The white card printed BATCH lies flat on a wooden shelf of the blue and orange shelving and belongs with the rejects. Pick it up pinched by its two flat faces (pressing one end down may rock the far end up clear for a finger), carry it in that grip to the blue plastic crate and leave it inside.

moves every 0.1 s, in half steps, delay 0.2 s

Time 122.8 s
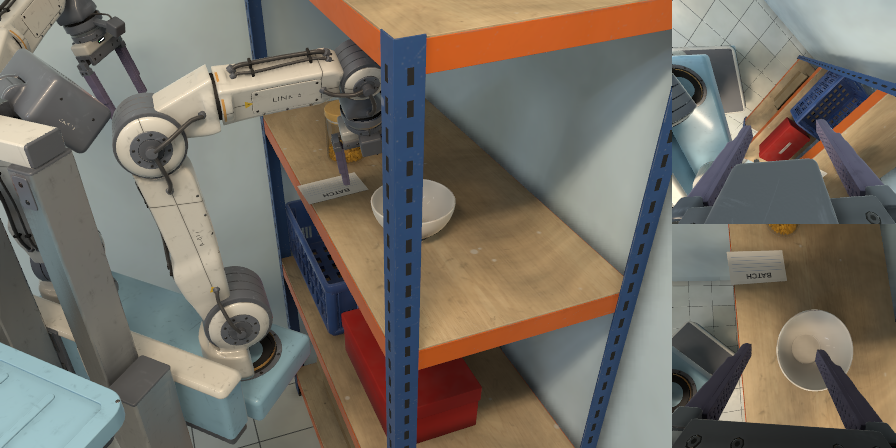C535 R509641487508591541598487511080e434594441 L393628545524597509539482590080e365593473

hold
R507502500 L506500502498502499500
R520508500503500500500 L516502505497506498500
R546514500507500498500 L536506512495514496500
R574522496511500496500 L561510519495522494497
R599520490514504488500 L585516520499530489500
R617516482516508479500 L607524519501536486494
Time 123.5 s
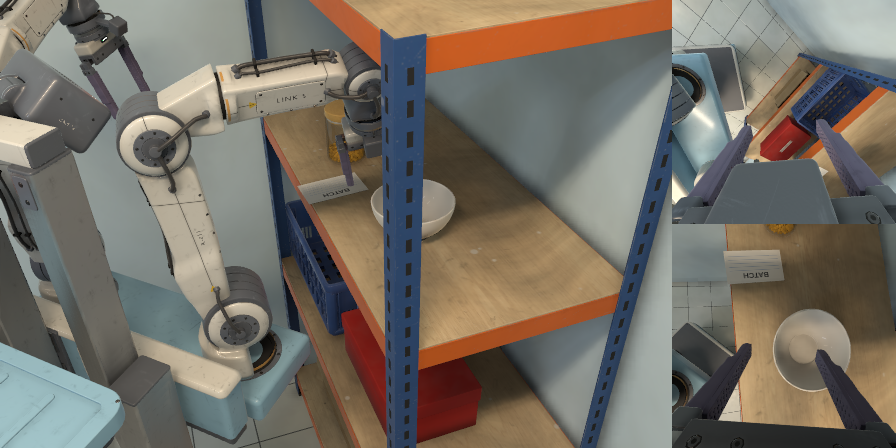C535 R513642487508590543598486511080e438593443 L396628546525597506543483589080e365593477

R621502474516512469500 L615528511506538482500
R616486468515516464500 L620532501511538479494
R604470466512518459500 L619534490517538475500
R590456465511520456500 L613534484521536473493
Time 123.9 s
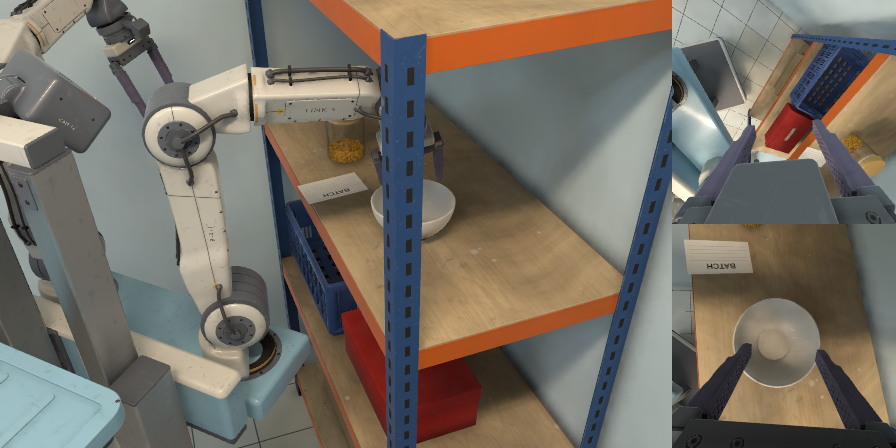C535 R531644485519584550597475506080e446592445 L413632549533594501558479579065e366592483

R579446470508522453500 L610534479522534474500
R572438469509522452500 L608532475524534473494
R569434470508522453500 L608532472524534473500
R569432470508522453500 L608532472524534473493
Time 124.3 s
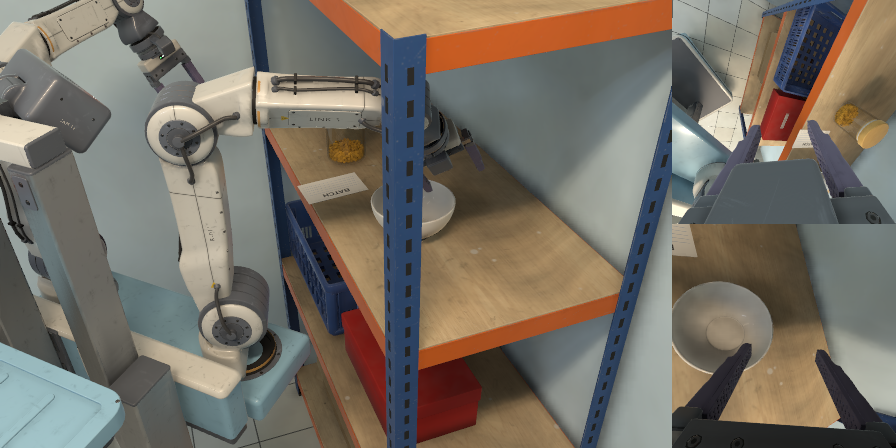C535 R545638480544574552588453493080e443592445 L431638547545589503568463563052e365592483

R568428467508522453500 L609534470524534473500
R571426464508522453500 L612534470524534473495
R570422458507524455500 L616536468522536474500
R570418455506526456500 L620538469521536476500
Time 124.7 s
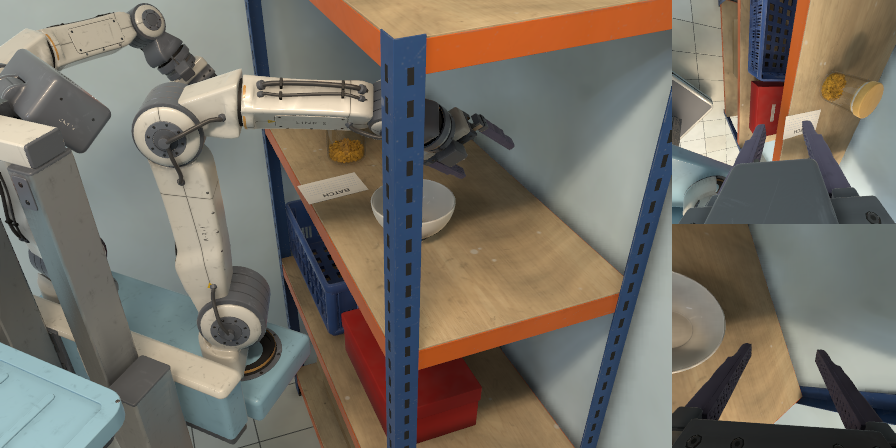C535 R556627475566557549571433481080e441593446 L448643543558581504572446544040e364592484

R563414455505526458500 L624540467523536477500
R553412457505526461500 L627542466523536477500
R540422465503522467500 L620540466523534480500
R525436474502516474500 L610538469522530481500
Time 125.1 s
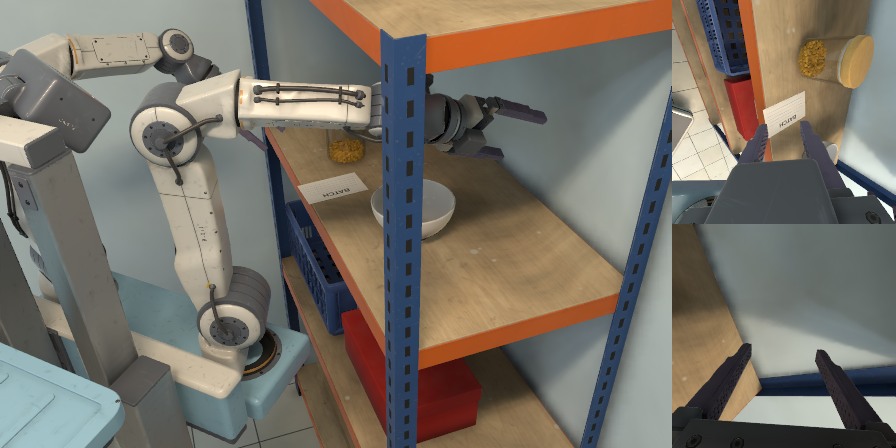C535 R567614468584537540550419470080e441593446 L468649538568573501571433522040e371592490

R512456484 L591530474519524485500
L569520480515518487500
R502490497500502497500 L543512487
L520504493506506495500
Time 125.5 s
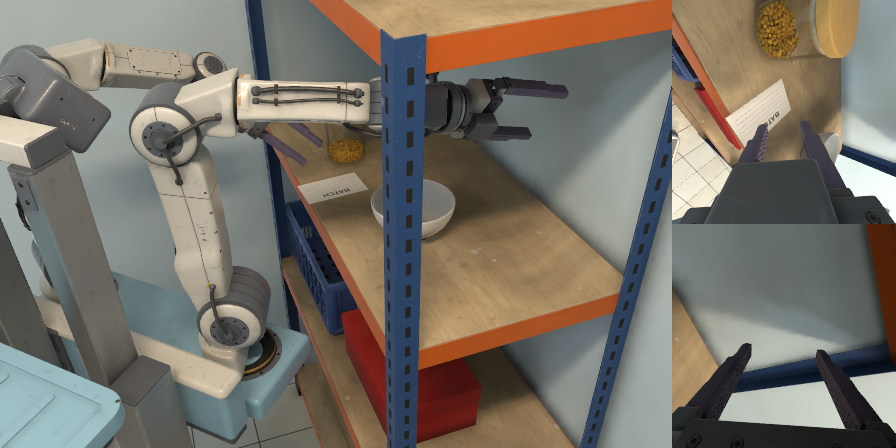C535 R572604464591525533536414465080e440593446 L485655533575566498566425503040e379593495

hold
R500500500 L503500500
L500500500500500500500
hold
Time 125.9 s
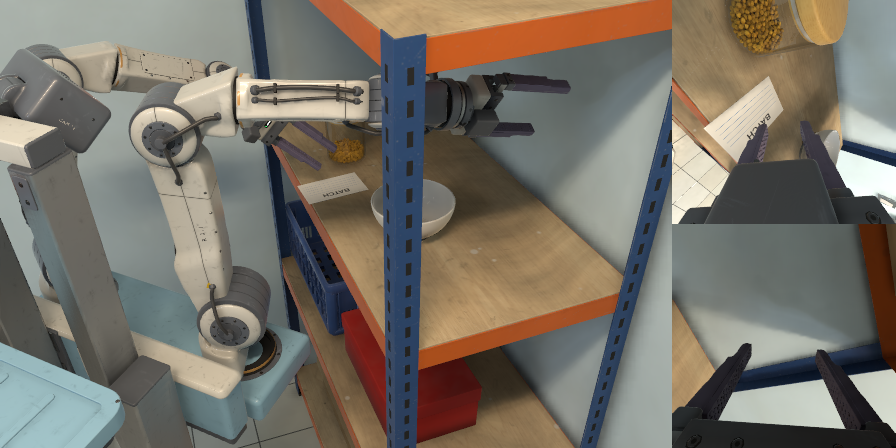C535 R572603464591524532535413465080e440593446 L489656532576564497564423497040e381593496

hold
L507508500500498500500
L514518501
L526536500500494500500
L533548500500494500500
L531554499500492500500
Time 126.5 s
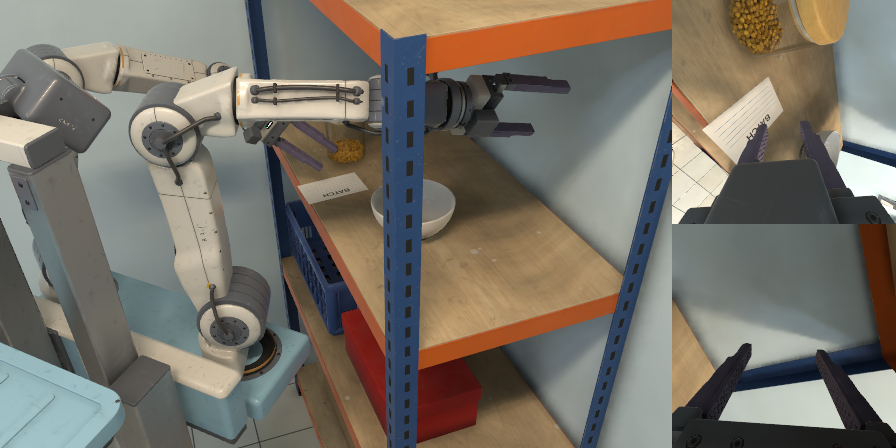C535 R572603464591524532535413465080e440593446 L490658532576564498564424498040e383594497

L526552500
L514538501
L506526502
L497514500498504499500
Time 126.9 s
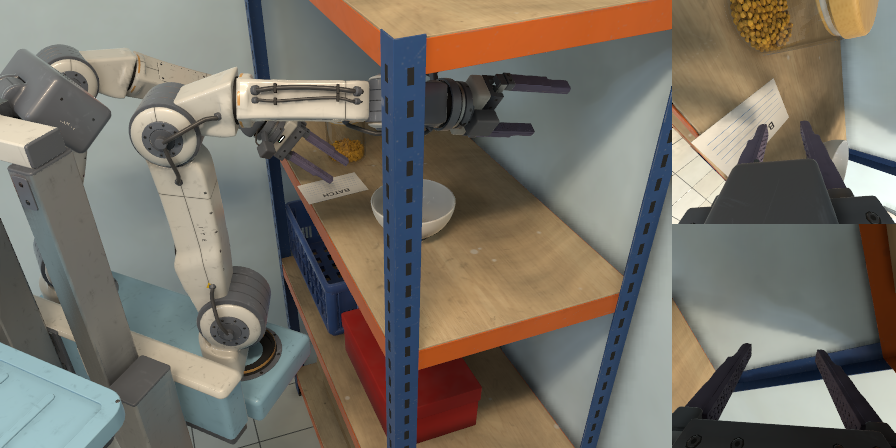C535 R572603464591524532535413465080e440593446 L495666532576565500565424500040e388595499

L487508500500508497500
L474506500500518497500
L459506501500526497500
L452506501500534497500
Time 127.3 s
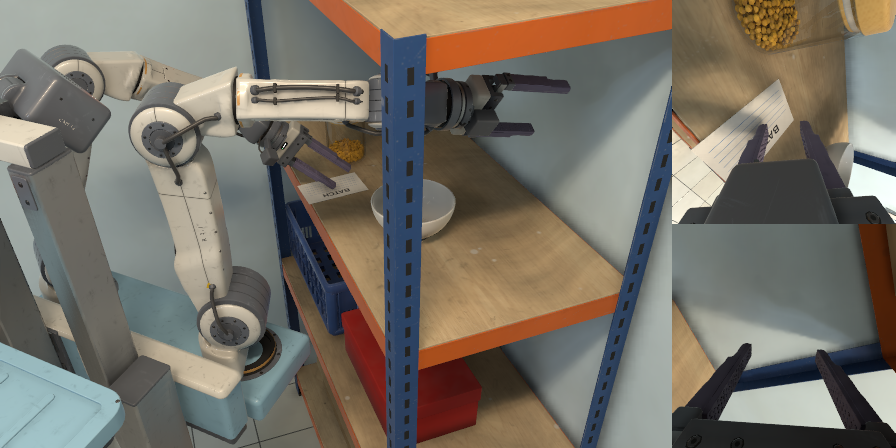C535 R572603464591524532535413465080e440593446 L495668532577563499563423499039e388595500

L450506502500536497500
L456506501500530497500
L466504502500522497500
L477500500498514499500
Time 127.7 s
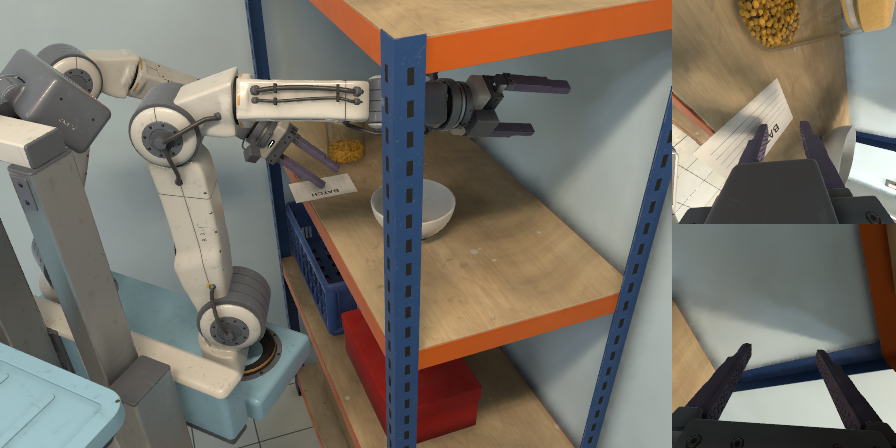C535 R572603464591524532535413465080e440593446 L488667532577562486561421489039e386595502

L484492501499508502503
L474480500498504499500
L458468503498500496504
L430468509496498489500
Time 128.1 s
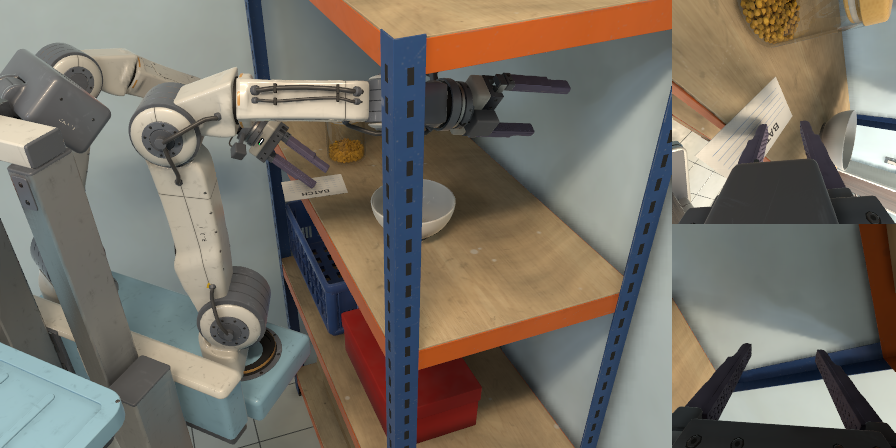C535 R572604464591524532536413465080e440593446 L484667532577561479559420484042e385595503

L410476512495498481504
L403494518491498473500
L406510521490496464503
L422528523489494459500
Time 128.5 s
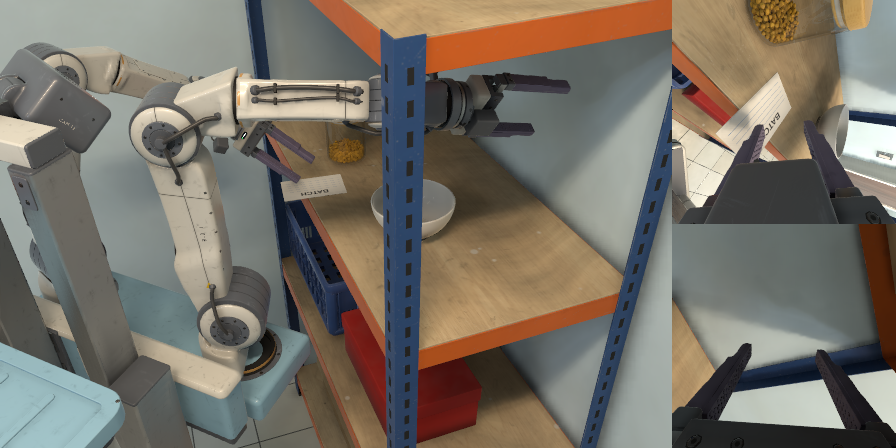C535 R572603464591524532535413465080e440593446 L473662534581555479553416487049e377593499

L442538523490492454500
L471540518491492455500
L499536512492492458500
L530526500494494465500
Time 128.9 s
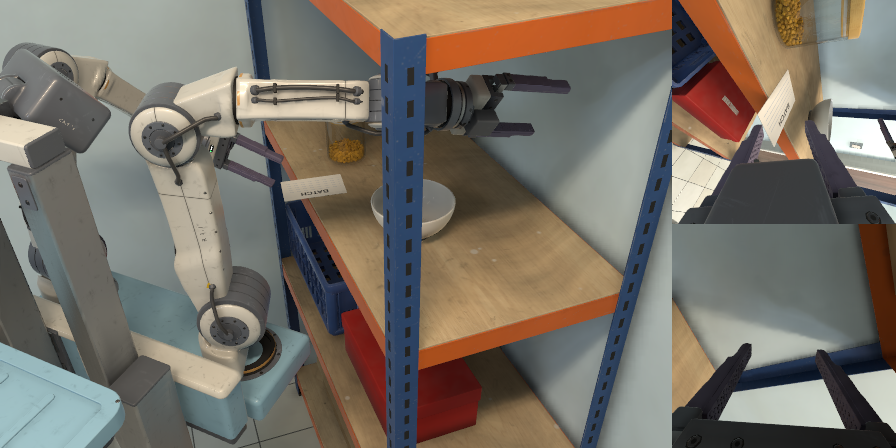C535 R572603464591524532536413465080e440593446 L461667537592534478533406493052e378595506

L550516493495494471500
L557506488496498479500
L554502489498498486500
L540502490
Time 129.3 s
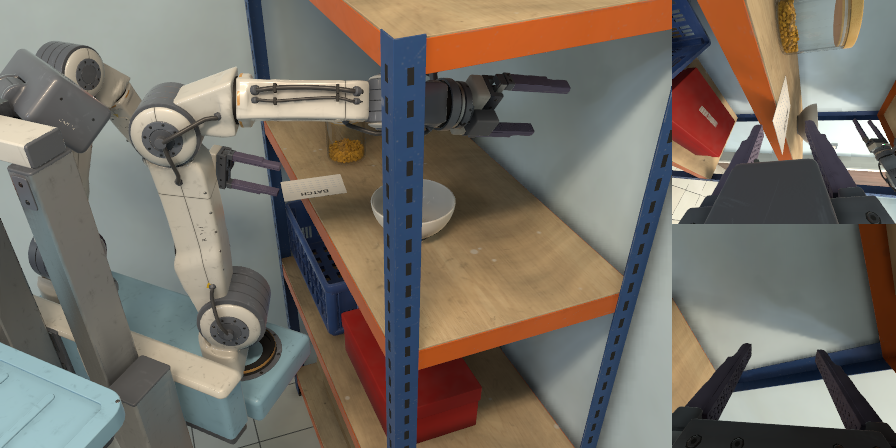C535 R572603464591524532535413465080e440593446 L465671537597515481515401497052e385599517

L528502494500500497500
hold
hold
hold
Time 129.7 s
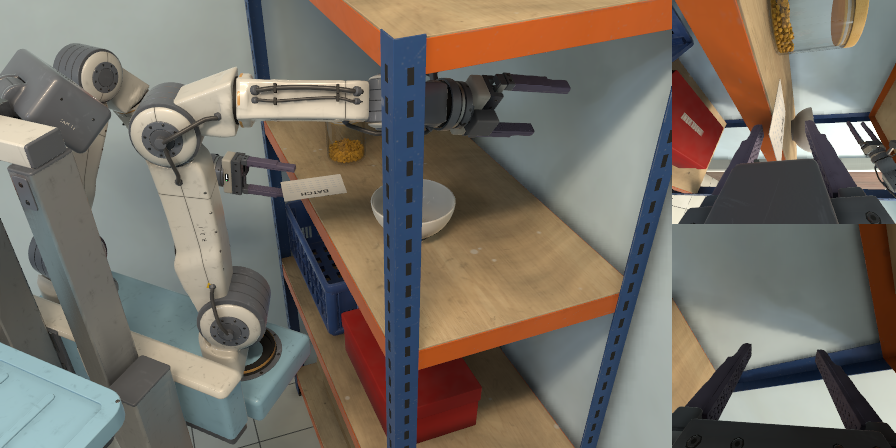C535 R572603464591524532535413465080e440593446 L471671536598511481510401498052e389601518

hold
L500500500500500500460
L500500500500500500460
L500500500500500500463
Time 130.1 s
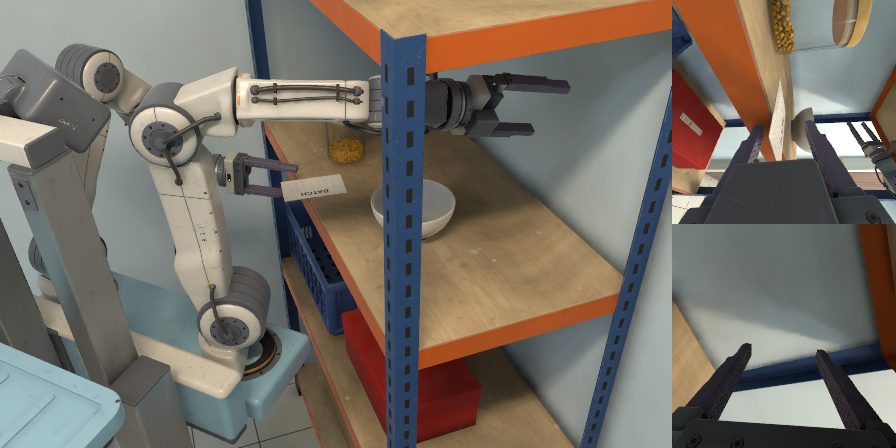C535 R572603464591524532535413465080e440593446 L472671536598511481510401498037e389601518

hold
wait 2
L500496500
L497490500
L484482501503500500500
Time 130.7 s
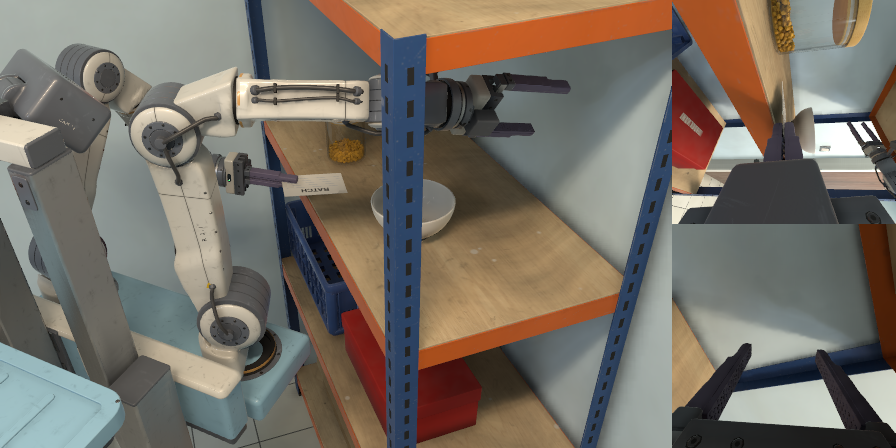C535 R572603464591524532535413465080e440593446 L472671536598511481510401498001e389601518

L467472500504502501500
L438466498510506503500
L410464496515508507500
L387478496519510512500
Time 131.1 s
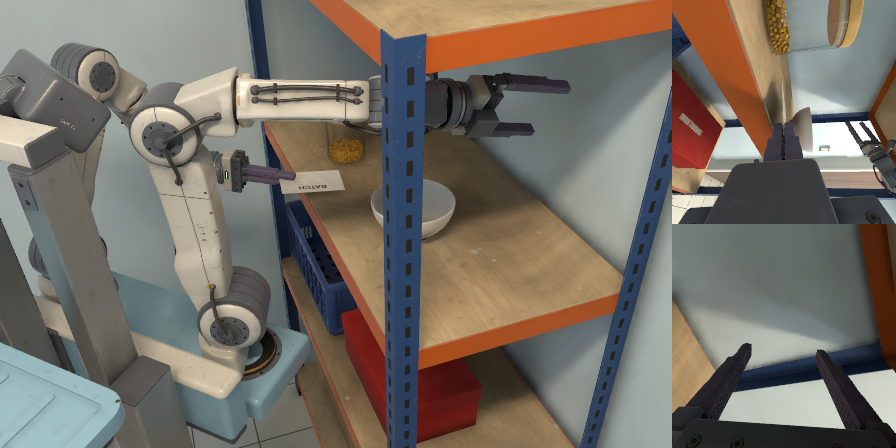C535 R572603464591524532535413465080e440593446 L469668536598511481511401497001e385598515

L376502498520508520500
L384536507515502529500
L407568522509494537500
L447590540501486538500
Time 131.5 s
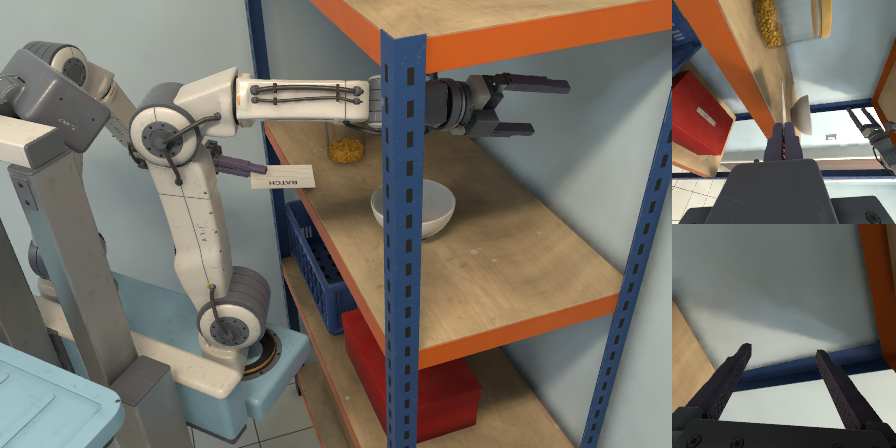C535 R572603464591524532535413465080e440593446 L452665535596520478517402487001e374594506

L490602555492476537500
L530592563486468527500
L559568561485464516500
L567538551487466507500
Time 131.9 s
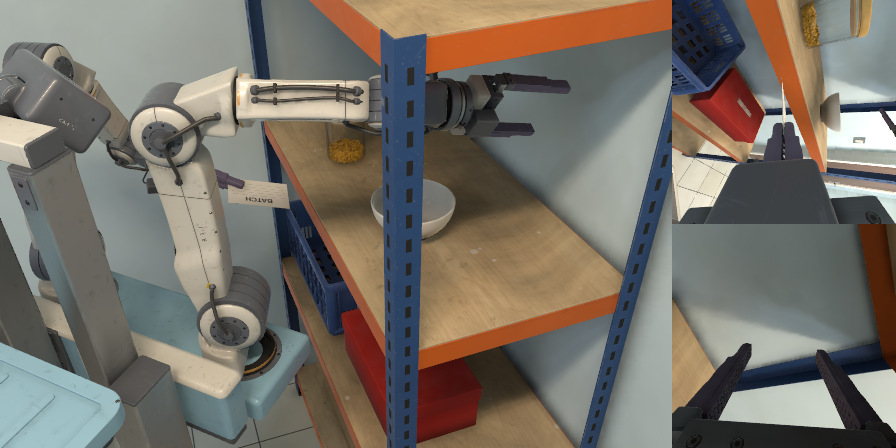C535 R572603464591524532535413465080e440593446 L444679542591538485537408489001e375595510

L558512537490472500500
L540498523495480496500
L521494511
hold
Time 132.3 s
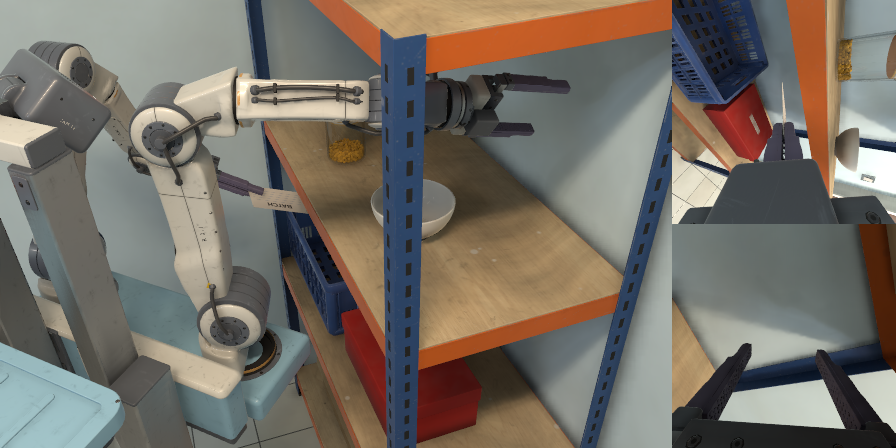C535 R572603464591524532535413465080e440593446 L453685549591542498542409503001e380597514

hold
hold
hold
R500502500 L500502500
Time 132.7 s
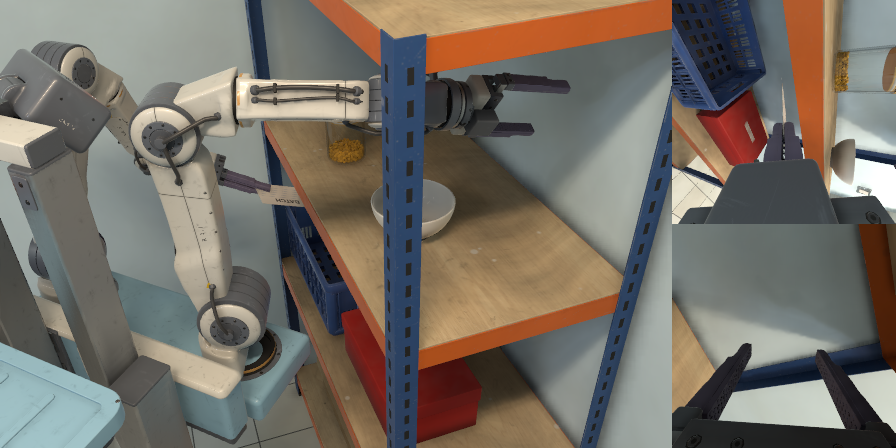C535 R572603464591524532535413465080e440593446 L455685550591541501540409504001e380597514

R500510500e500510500 L500510500e500510500
R500522500e500524500 L500522500e500524500
R500538500e500540500 L500538500e500538497
R500552500e498550499 L500550500e500550500
R500564500e497556500 L500562500e504558508
R500566500e497556500 L500566500e504560508
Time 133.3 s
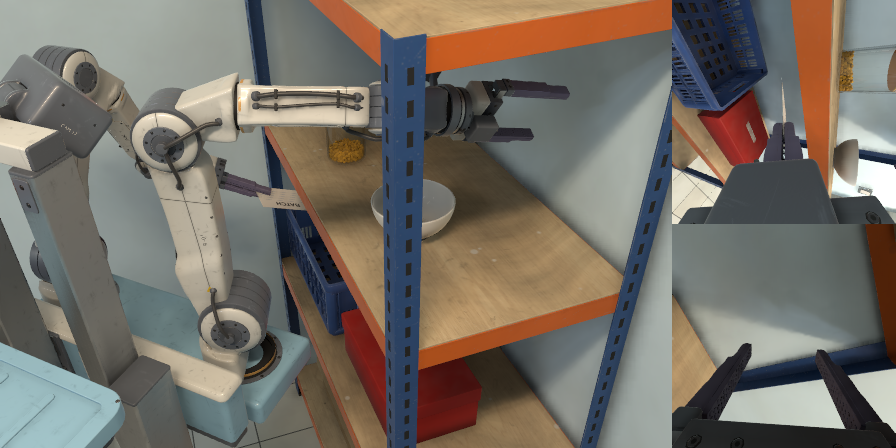C535 R572607464591524532535413465080e440597446 L455689550591541501540409504001e380602514

R500566500e497556500 L500566500e504560508
R500560500e498556499 L500562500e502558504
R500556500e500556500 L500556500e500556500
R500554500e500556500 L500556500e498556499
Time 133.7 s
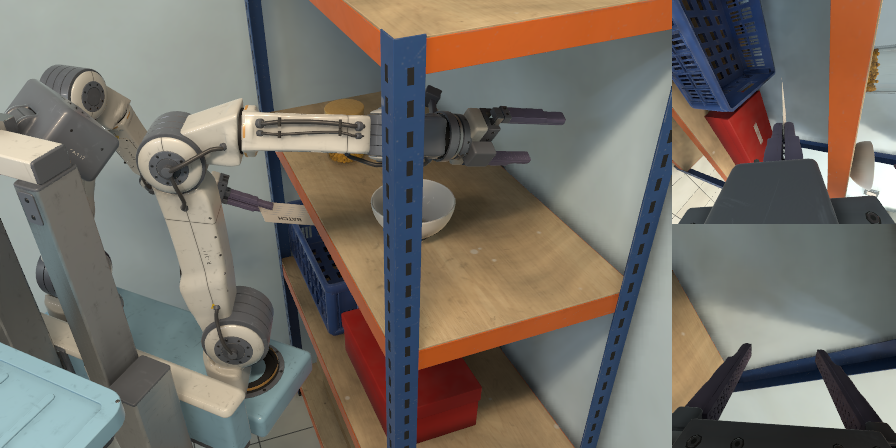C535 R572618464591524532535413465080e440606446 L455699550591540501540409504001e381612515

R500556500e500556500 L500556500e500556497
R500558500e500558500 L500558500e500558500
R500558500e500558500 L500558500e500558500
R498558499e500558500 L500558500e500558500
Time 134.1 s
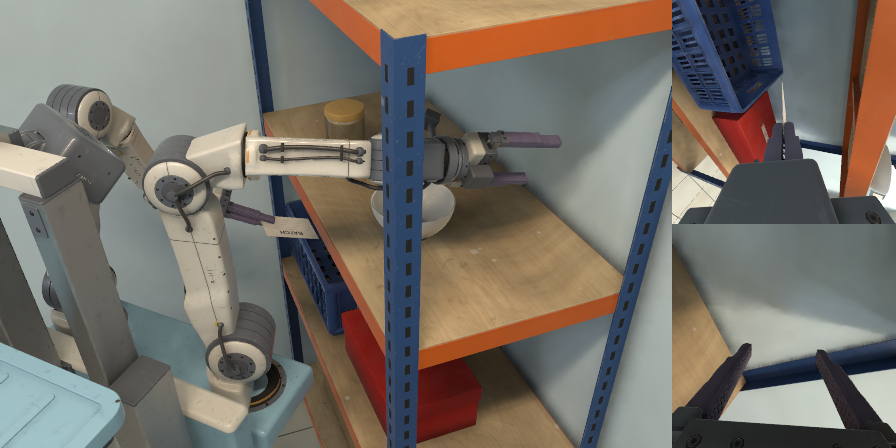C535 R572627464591524532535413465080e440616446 L455708551591540501540409504001e381621515

R498556499e500558500 L500556500e500556497
R498556499e500558500 L500556500e498556499
R500556500e500558500 L500556500e500556497
R500556500e500558500 L500556500e500556500
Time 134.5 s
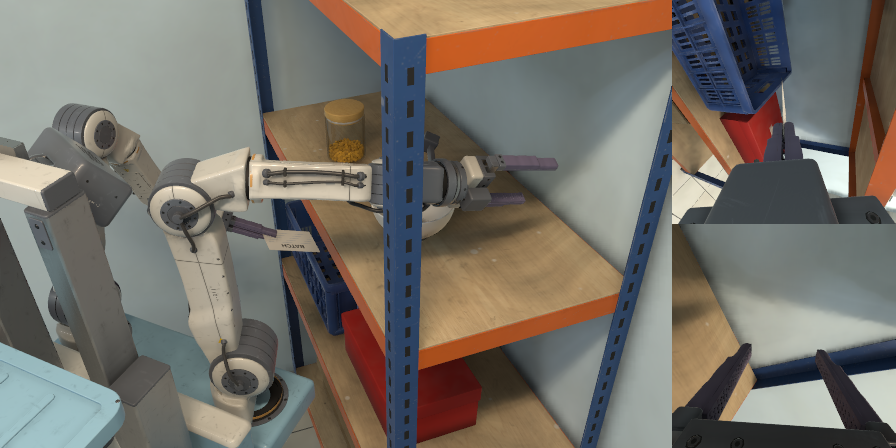C535 R572636464591524532535413465080e440625446 L455718551591540501540409504001e381630515

R500556500e500556500 L500556500e500556500
R500554500e500556500 L500554500e500554497
R500548500e500556500 L500546500e496552492
R500536500e500548500 L500536500e494544488
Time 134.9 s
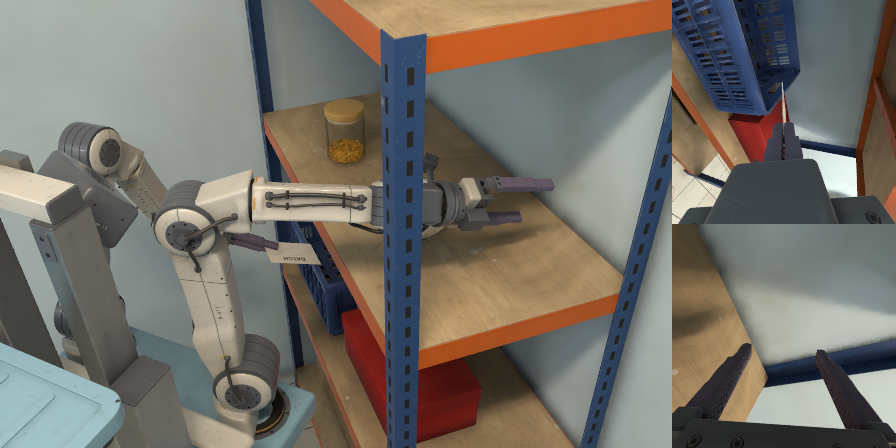C535 R572645464591524532535413465080e440634446 L455727551591540501540409504001e381639515

hold
hold
hold
hold
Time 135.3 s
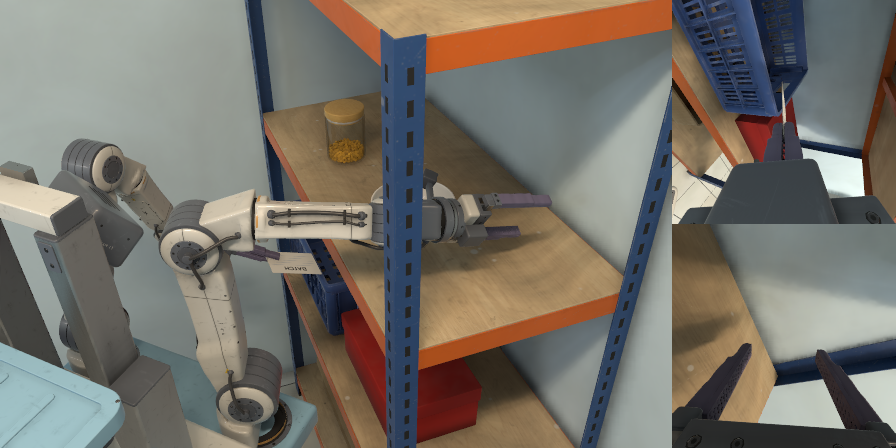C535 R572651464591524532535413465080e440640446 L455732551591540501540409504001e380644514

L508504506499502502500
L518506516498504503500
L537508534495508506500
L555512550494512508500
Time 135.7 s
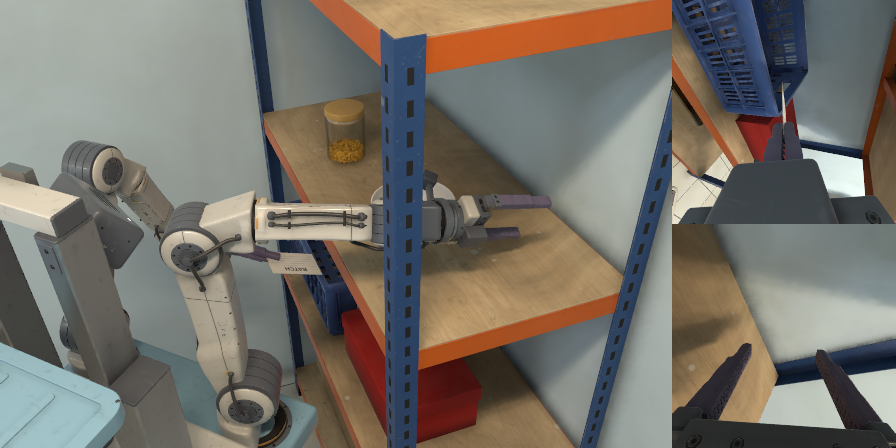C535 R572651464591524532535413465080e440640446 L456732551591541501541409504001e381645515

L573516569494514511500
L585518580495514514500
L591522585496514515500
L594526588498512516500
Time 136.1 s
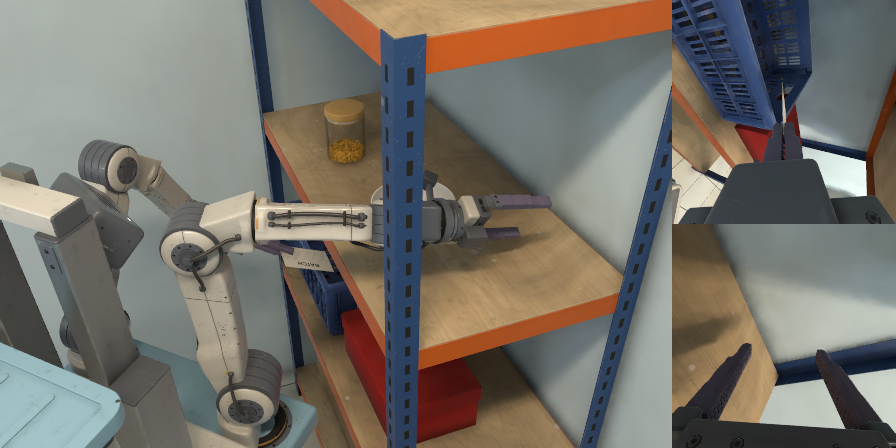C535 R572651464591524532536413465080e440640446 L466734561589546492546411504001e387650523

L595532586499508517500
L595538586501506518500
L595546583501502518500
L593554579503500520500
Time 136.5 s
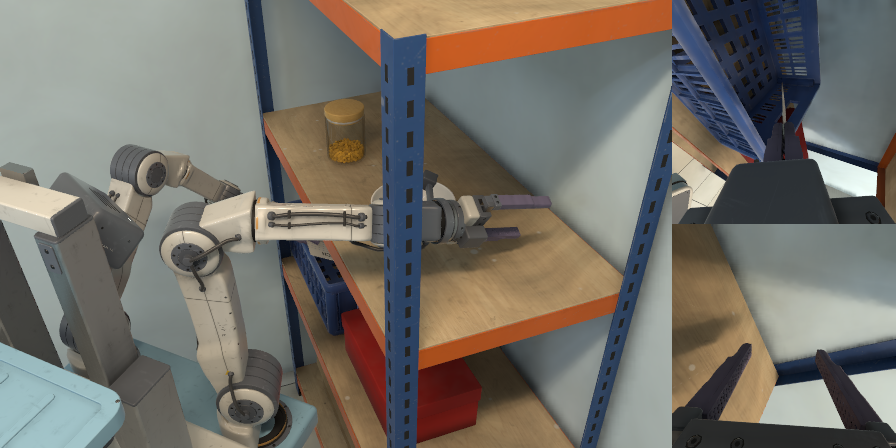C535 R572651464591524533536413465080e440640446 L481739575583554486554416502001e397660534

L591560572505498519500
L591564565507496520500
L589564555510494520500
L587562544513494520500
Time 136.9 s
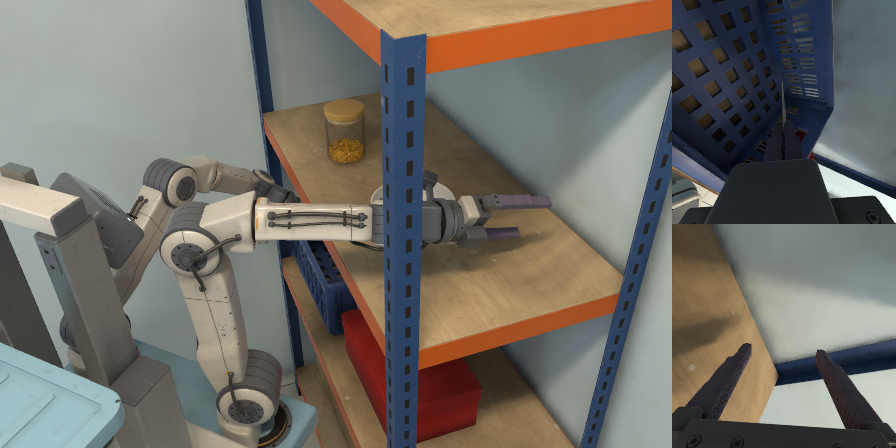C535 R572651464591524532536413465080e440640446 L496748587577563487564423501001e408675543

L578558533512494517500
L570552524513496515500
L555548514510496510500
L542546507508498506500
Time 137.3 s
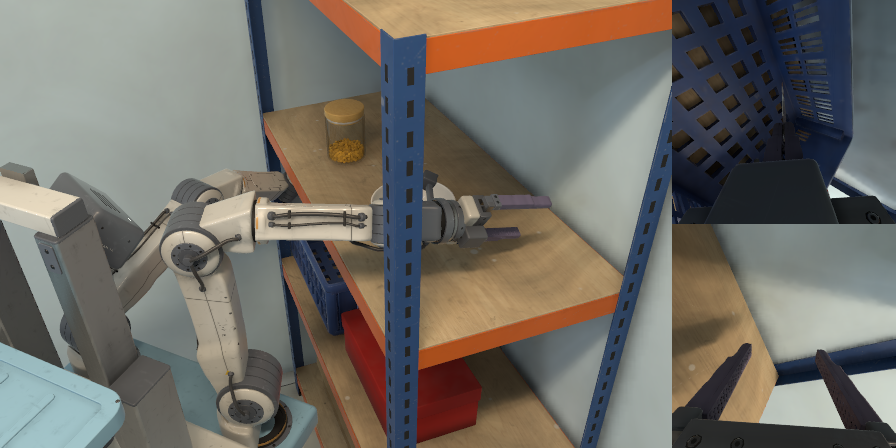C535 R572651464591524532536413465080e440640446 L509758593570571493571430498001e418690545

L528544504
L520540500
L513530500
L508522499
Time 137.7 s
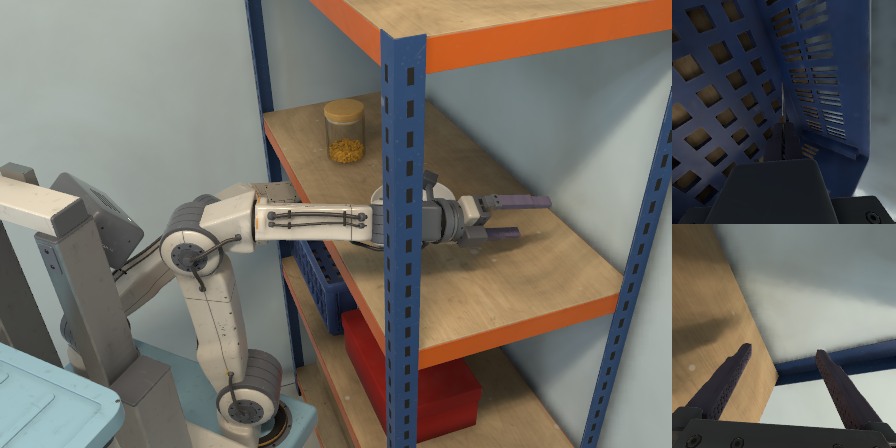C535 R572651464591524532536413465080e440640446 L514765594568574495573432496001e423699546

hold
hold
hold
hold
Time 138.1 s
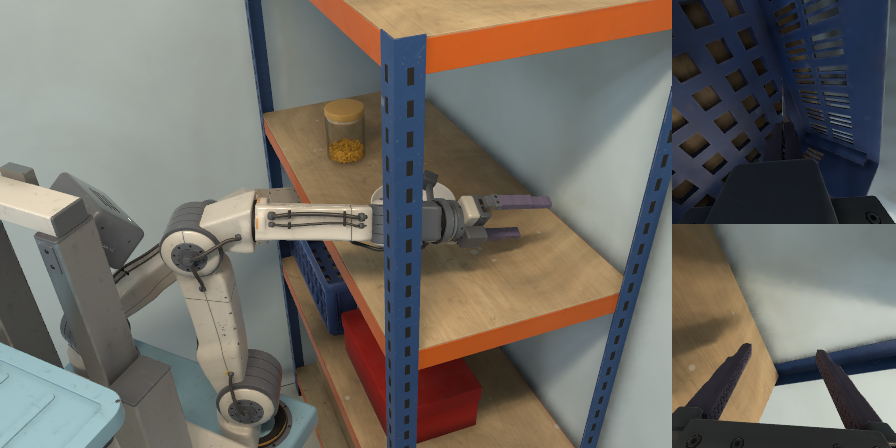C535 R572651464591524532535413465080e440640446 L515768594568573496573432496001e423701546

L500500500500500500540
L500500500500500500540
L500500500500500500540
L500500500500500500539
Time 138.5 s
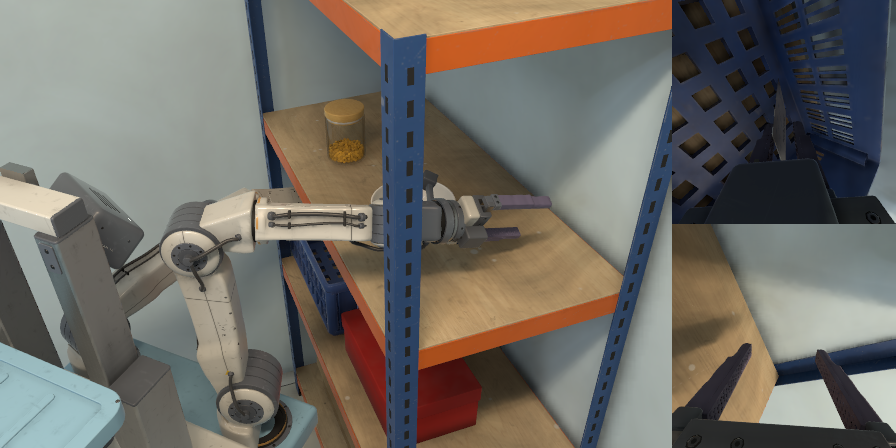C535 R572651464591524532535413465080e440640446 L515768594568573496573432496041e423702546

hold
hold
L497502500
L490504500
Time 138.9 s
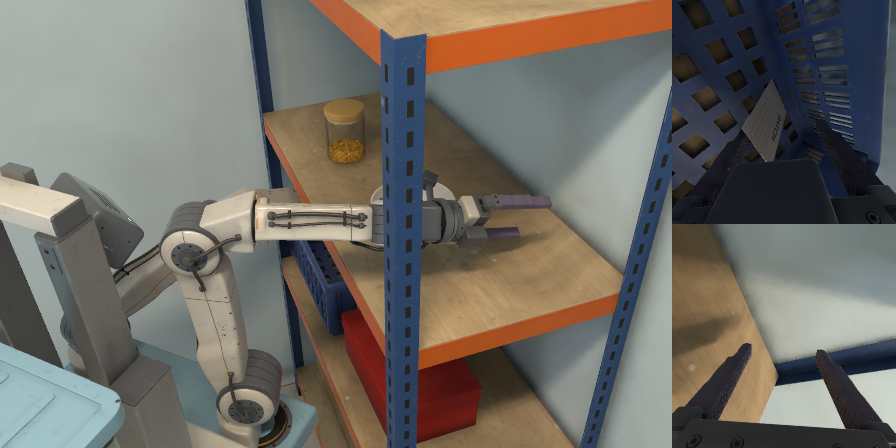C535 R572651464591524532535413465080e440640446 L515768594568573496573432496080e423702546

L480504503
L470498502501498498500
L469482504500494493500
L475454506501488486500
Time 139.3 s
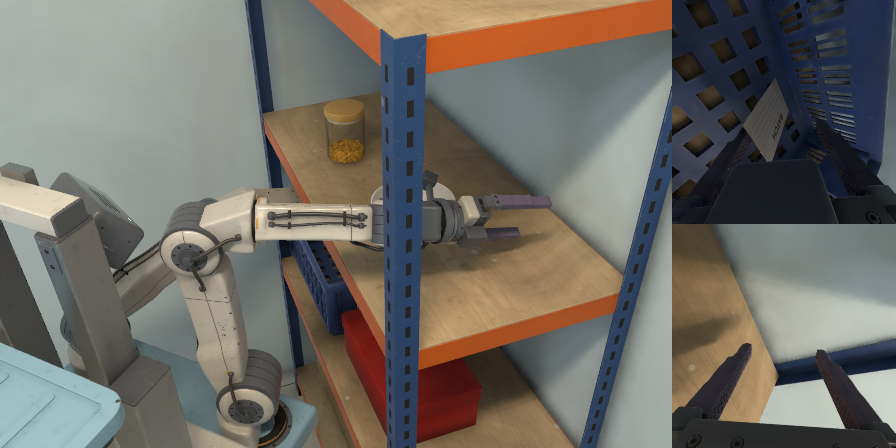C535 R572651464591524532535413465080e440640446 L513768594568573496573432496080e422699546

L478426509499482479500
L475402509497474475500
L462392506497468475500
L448392498496464479500
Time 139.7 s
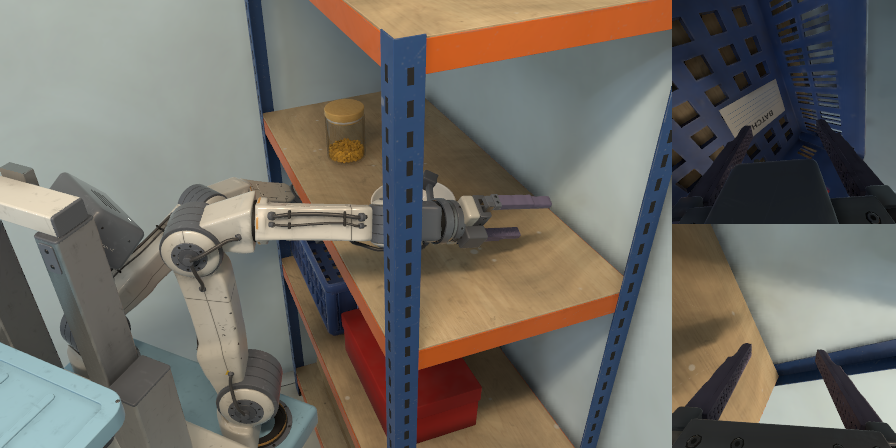C535 R572651464591524532535413465080e440640446 L509759596575566502566425503080e417687544

L433400489499460484500
L424408477502460491500
L429424471504466498500
L444442472503474502500
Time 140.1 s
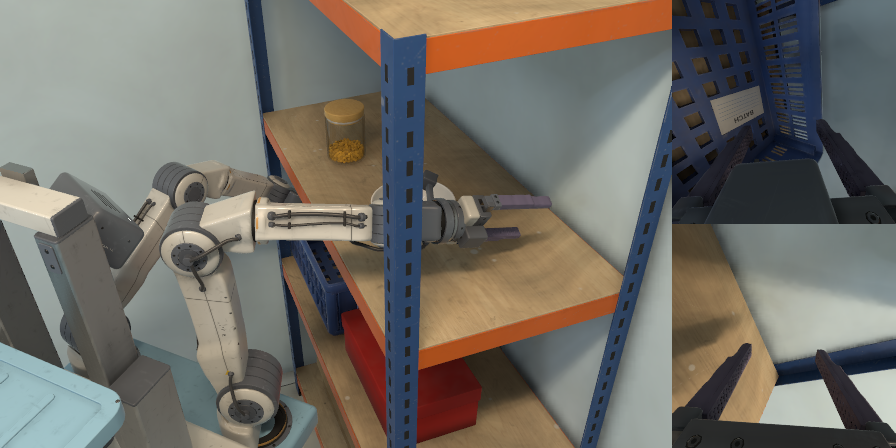C535 R572651464591524532535413465080e440640446 L500742594579558518556419516080e408667535

L463464479503482502500
L480480487
L492492494
hold
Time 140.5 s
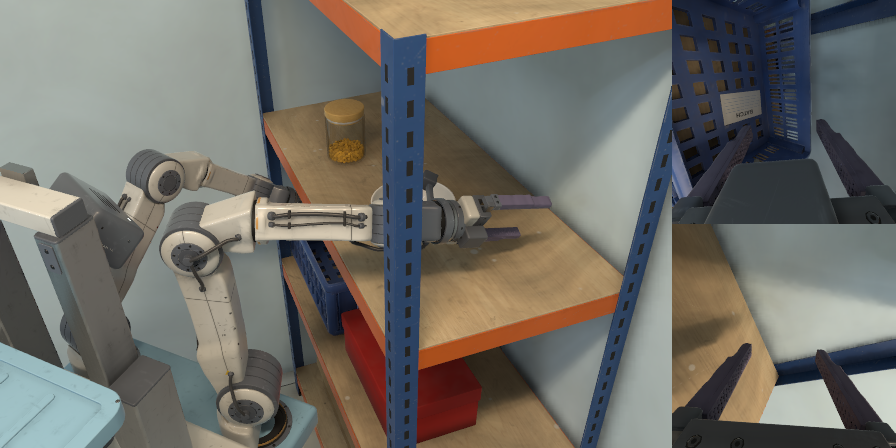C535 R572651464591524532535413465080e440640446 L492734591576558529554419521080e403658526

hold
hold
hold
hold
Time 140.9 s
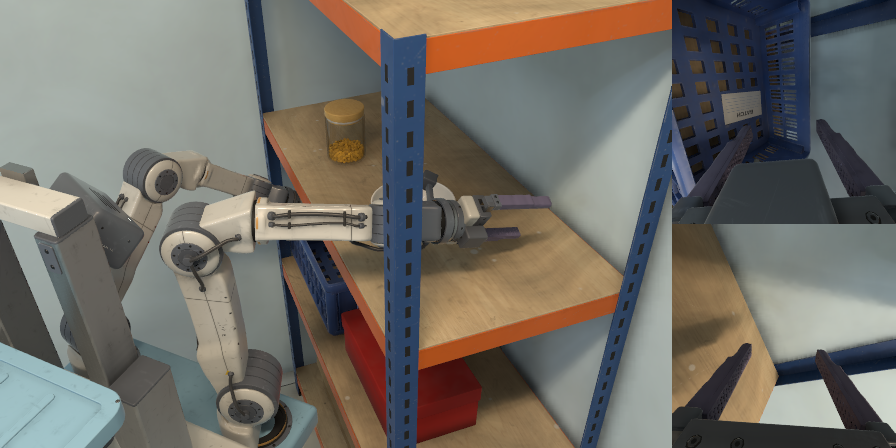C535 R572651464591524532535413465080e440640446 L492734590576558529554419521080e402657526

hold
hold
hold
hold
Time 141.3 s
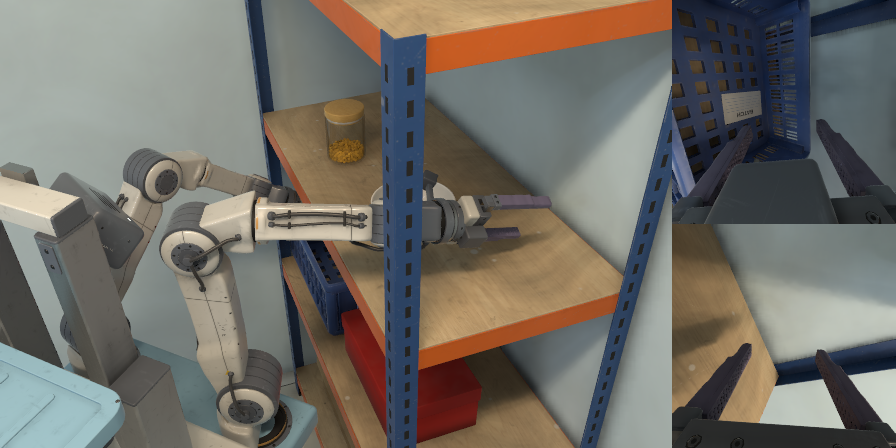C535 R572651464591524532535413465080e440640446 L492734590576558529554419521080e402657526

done
